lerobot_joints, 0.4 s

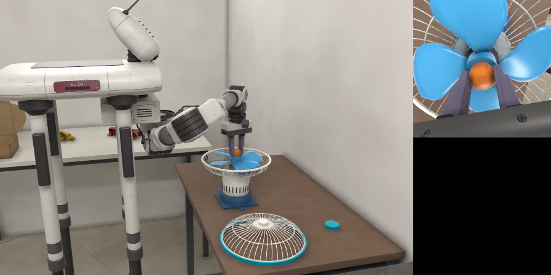R joints 86 111 -65 134 -58 92 127, 533 -58 209, 0 1 -100, -96 -28 0, 31. Torso joints 630. Base. Camera 56 -1466 710, 24 93 -29, 97 -25 -1
{"j1.pos": 86.1, "j2.pos": 110.8, "j3.pos": -65.3, "j4.pos": 134.1, "j5.pos": -57.9, "j6.pos": 91.8, "j7.pos": 127.1, "grip.pos": 28, "t1.pos": 629.6, "forward.pos": 0.0, "left.pos": 0.0, "turn_left.pos": 0.0}

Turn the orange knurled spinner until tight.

{"j1.pos": 86.3, "j2.pos": 111.2, "j3.pos": -65.3, "j4.pos": 134.3, "j5.pos": -58.1, "j6.pos": 91.6, "j7.pos": 128.0, "grip.pos": 42, "t1.pos": 629.6, "forward.pos": 0.0, "left.pos": 0.1, "turn_left.pos": 0.0}
